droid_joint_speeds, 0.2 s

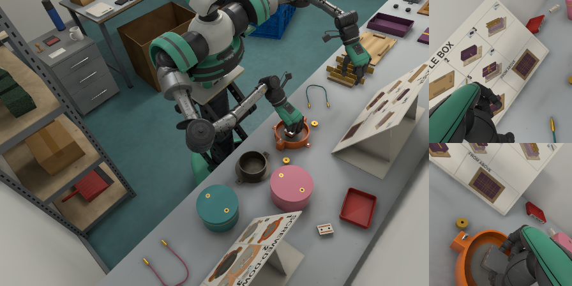R joints 71 29 -86 120 30 -92 87, 420 7 896, 0 0 -100, 100 1 0, 19, tips 15 23 124, 15 70 125, 6 43 71, -10 40 63, -21 39 56. L joints 50 79 -43 116 75 -60 16, 490 298 988, 0 -1 -100, -94 34 0, 32, tips 15 -15 124, 15 -79 126, 6 -44 74, -10 -40 66, -21 -39 60. Torso joints 272. Base. Camera 798 -669 1778, -51 38 -77, 72 68 -13

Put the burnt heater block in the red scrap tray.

[0.20, 0.14, 0.17, 0.22, 0.22, -0.17, -0.13, 0.96, 0.001, 0.010, -0.001, 0.001, -0.008, 0.002, 0.000, 0.000, -0.006, 0.000, 0.000, -0.006, 0.002, -0.005, -0.001, -0.01, -0.02, -0.02, 0.08, -0.08, -0.02, 0.11, 0.67, 0.000, 0.000, 0.000, 0.000, 0.000, 0.000, 0.000, 0.000, 0.000, 0.000, 0.000, 0.000, 0.000, 0.000, 0.000, 0.003, 0.000, 0.000, 0.00]
